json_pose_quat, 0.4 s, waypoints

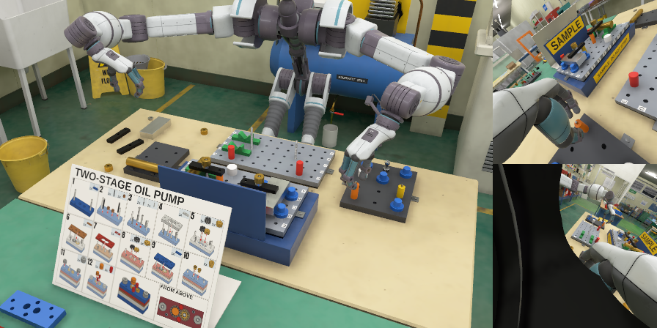R 671 -461 155, -15 0 -99, 4 100 0, 74, tips 22 11 154, 34 105 155, 9 105 155. L 862 419 91, 0 0 -100, -86 50 0, 33, tips 21 -31 153, 34 -85 155, 9 -85 155. Base. Camera 2013 506 877, -78 -29 -55, -35 94 -1
{"right": {"position": [0.671, -0.461, 0.155], "rotation": [0.075, -0.022, -0.997, 0.000], "gripper": 0.074, "thumb": [0.022, 0.011, 0.154], "index": [0.034, 0.105, 0.155], "middle": [0.009, 0.105, 0.155]}, "left": {"position": [0.862, 0.419, 0.091], "rotation": [0.002, 0.499, -0.867, 0.000], "gripper": 0.033, "thumb": [0.021, -0.031, 0.153], "index": [0.034, -0.085, 0.155], "middle": [0.009, -0.085, 0.155]}, "base": [0.000, 0.000, 0.000]}

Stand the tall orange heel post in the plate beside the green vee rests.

{"right": {"thumb": [0.022, 0.010, 0.154], "index": [0.034, 0.106, 0.155]}, "left": {"position": [0.862, 0.419, 0.071], "middle": [0.009, -0.084, 0.155]}}
